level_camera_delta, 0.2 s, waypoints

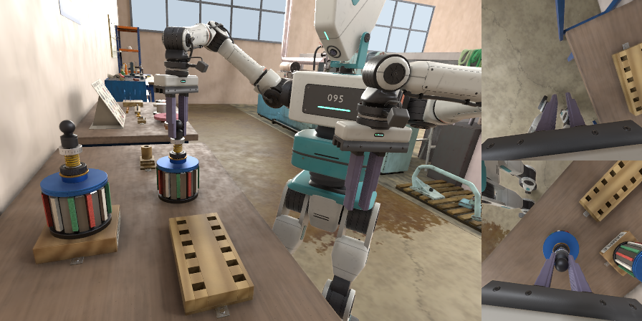R -178 213 815, -1 100 -1, -56 -1 -83, 30. L 257 262 516, 0 100 0, -100 0 -8, 22. Base. Camera 419, 2 33 94, 100 -6 0

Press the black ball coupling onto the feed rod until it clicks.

R501502501501500499512 L499500500500500500500 B500500500
